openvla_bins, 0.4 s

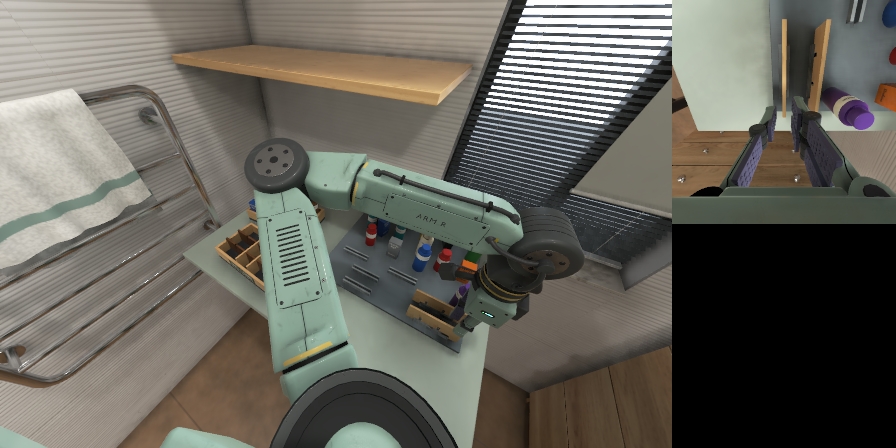R 255 200 452, 0 72 69, 54 -58 60, 19. Base. Camera 545, 0 -72 -69

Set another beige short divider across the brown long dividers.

128 132 131 128 128 128 40 128 128 128
